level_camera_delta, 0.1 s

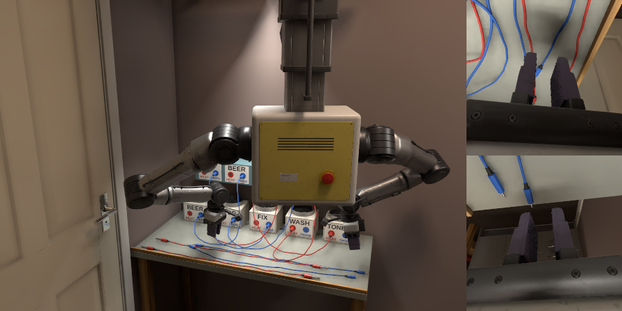R 452 735 1433, 19 98 -6, 28 1 96, 21. L -88 738 1562, -11 99 7, -49 1 -87, 21. Base. Camera 838, 0 26 97, 100 1 0

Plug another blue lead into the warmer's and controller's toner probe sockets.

R508524494501509499500 L468517505499480499500 B500500500
